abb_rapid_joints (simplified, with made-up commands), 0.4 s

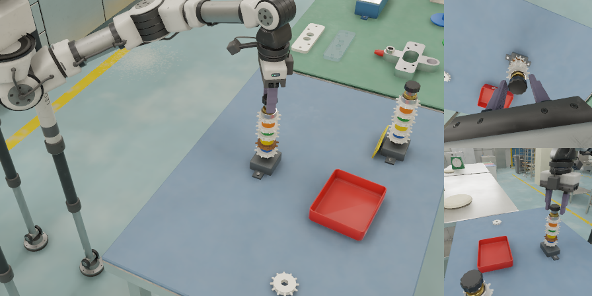R joints -54 106 77 63 81 109 135, 810 214 201, 0 -1 -100, -53 85 -1, 46. Torso joints 535. Camera 1188 -714 936, -36 66 -66, 88 47 0
MoveAbsJ [-53.6,106.1,76.7,62.9,80.8,108.7,135.4], v10, fine, tool0;
g_MoveTo 45.8;
Set_torso [535.2];

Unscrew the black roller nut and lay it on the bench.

MoveAbsJ [-53.3,105.4,75.7,62.6,81.7,109.4,165.1], v10, fine, tool0;
g_MoveTo 5.8;
